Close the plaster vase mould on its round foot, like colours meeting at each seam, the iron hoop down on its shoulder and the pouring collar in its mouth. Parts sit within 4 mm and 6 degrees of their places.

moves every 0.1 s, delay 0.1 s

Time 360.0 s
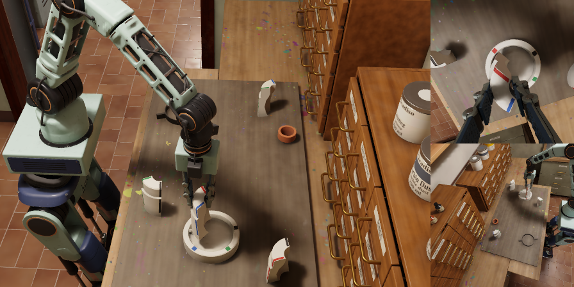C544 R487752461501600500599499485033e426634501

hold
hold
R501510498
R501519497
R500519498
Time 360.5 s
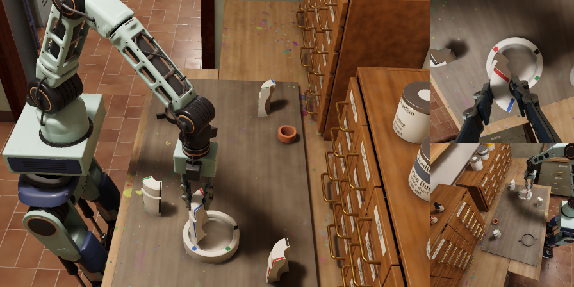C544 R487757460500600500599500485033e428636499

R500512500
R499509501
R498508500
R499505500
hold
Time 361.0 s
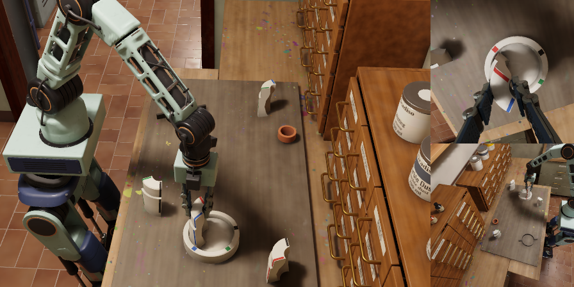C544 R487762460500600500599500485033e430637498

hold
R500499500
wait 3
R500500500500500500514
hold
hold
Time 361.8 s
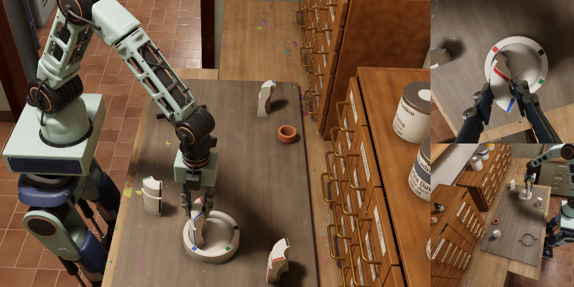C544 R487762460500600500599500485033e430637498

hold
hold
hold
R500496500
R500486500
R505477497500501500524
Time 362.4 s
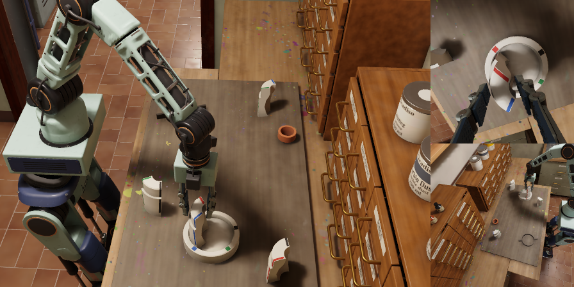C544 R487760460500600500599500485047e429636499

R518475490500503500500
R532481482500505500500
R541492478500507501500
R544500476500507500500
R545503476500508500500
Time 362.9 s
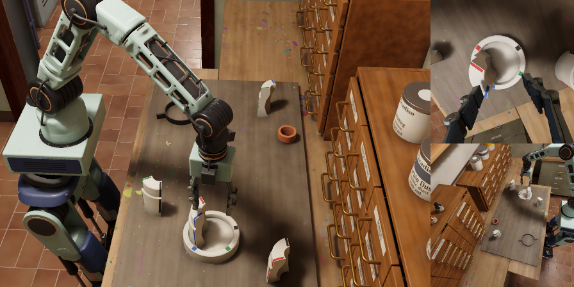C544 R501751452499600500597500476071e438643494

R544504476500508499500
R544506476499508499500
R544508476499508499500
R544510477499507499500
R541510478500506499500
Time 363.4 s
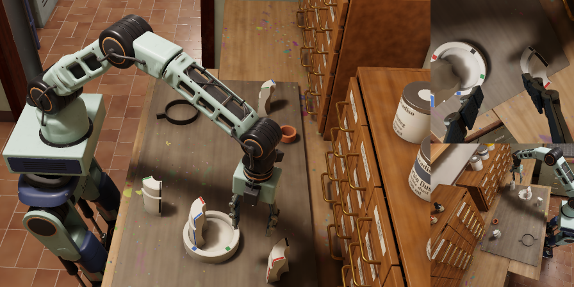C544 R525754439499600500592501462071e456664484

R532509482500504499500
R521507488
R510503494
hold
hold
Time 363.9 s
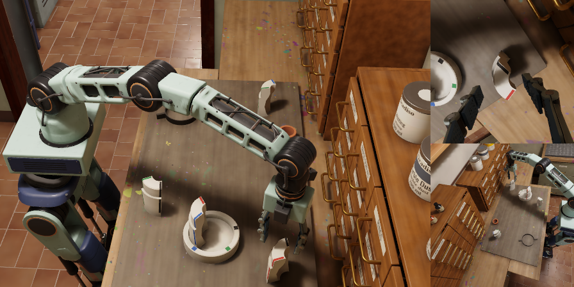C544 R537757433499600501591501458071e463680479

hold
R499511500499500500486
R499522499
R500524499
R500518500
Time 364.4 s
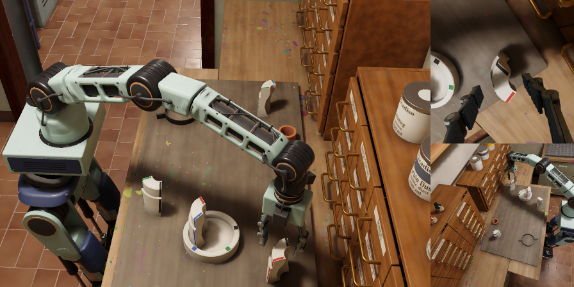C544 R537763432500600500591500458071e464681479

R499510501
hold
R501500500500500500460
R500500500500500500460
R500500500500500500460
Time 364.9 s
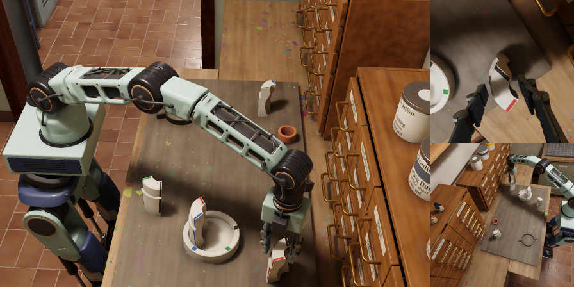C544 R537767432500600499591500458040e464681479

R500500500500500500466
hold
R500498500
R499488500
R498476502500502500500
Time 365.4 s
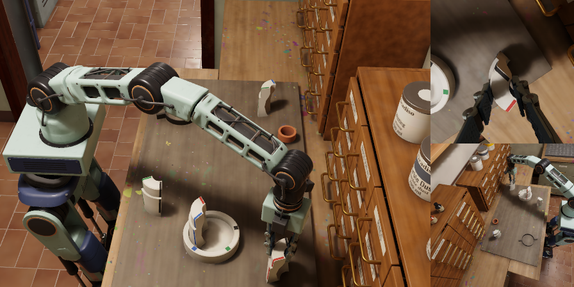C544 R537765432500600500591500458033e464680479

R493463507500511499500
R487455512500521500500
R483452515500528500500
R481455517500531500500
R479459519501533501500
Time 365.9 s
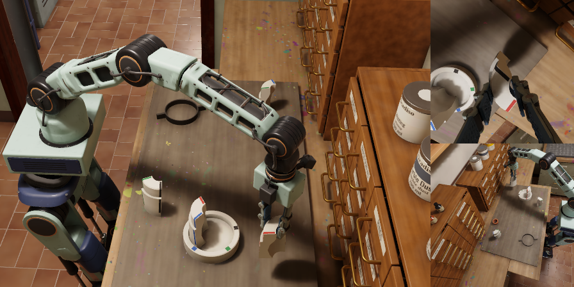C544 R530743439501600499567499426033e456662487

R476461521501533501500
R474467524500533501500
R470472528500533501500
R467481531500533500500
R464489532501533500500
